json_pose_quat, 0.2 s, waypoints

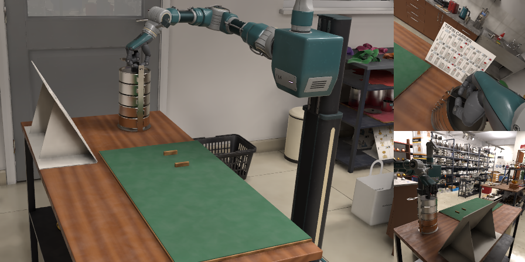R 537 -350 251, -1 16 -99, 100 4 0, 1, tips 18 34 106, 19 56 108, 6 45 63, -10 42 56, -22 42 51. Base. Camera 1195 1547 737, -41 -84 -34, -91 42 5
{"arm": {"position": [0.537, -0.350, 0.251], "rotation": [0.059, -0.691, -0.718, -0.057], "gripper": 0.001, "thumb": [0.018, 0.034, 0.106], "index": [0.019, 0.056, 0.108], "middle": [0.006, 0.045, 0.063], "ring": [-0.010, 0.042, 0.056], "little": [-0.022, 0.042, 0.051]}, "base": [0.000, 0.000, 0.000]}

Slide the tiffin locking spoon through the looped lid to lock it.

{"arm": {"position": [0.537, -0.344, 0.250], "gripper": 0.000, "thumb": [0.018, 0.037, 0.103], "index": [0.019, 0.051, 0.105], "middle": [0.007, 0.045, 0.063], "ring": [-0.010, 0.041, 0.056]}}
